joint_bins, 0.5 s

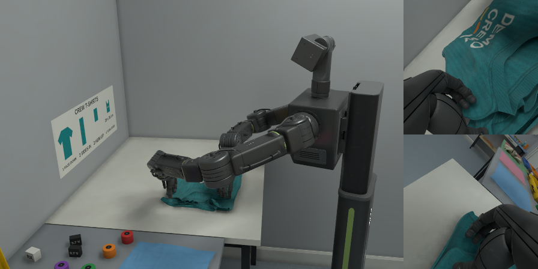R joints 67 3 -89 98 75 -58 -13, 329 180 40, 1 -3 -100, -26 97 -3, 36, tips 13 15 105, 18 64 105, 3 64 105, -11 64 102, -23 66 92. L joints 72 61 -86 85 116 -54 -61, 531 278 39, 0 -2 -100, -34 94 -2, 36, tips 13 -15 104, 18 -63 105, 3 -64 105, -11 -64 102, -23 -66 92. Torso joints 654. Base. Camera -241 1410 775, 46 -82 -34, -88 -48 -3

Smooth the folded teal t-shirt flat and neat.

128 128 128 128 128 128 127 116 128 128 128 128 128 128 128 128 128 128 128 128 128 128 128 126 127 129 128 130 130 126 114 128 128 128 128 128 128 128 128 128 128 128 128 128 128 128 128 128 128 128
